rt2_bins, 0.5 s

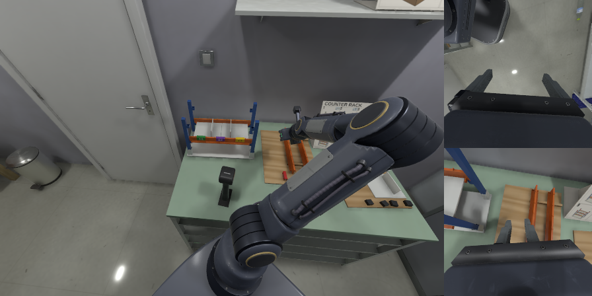R 228 -685 166, 43 -45 -78, -62 -78 11, 28. L 89 441 253, 0 0 -100, -34 94 0, 110. Base. Head -45 48. Camera 25 -57 742, 47 -47 -75, -71 -71 0

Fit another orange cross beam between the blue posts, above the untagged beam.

0 102 93 66 130 98 92 191 128 128 128 128 128 128 0 128 128 128 128 128
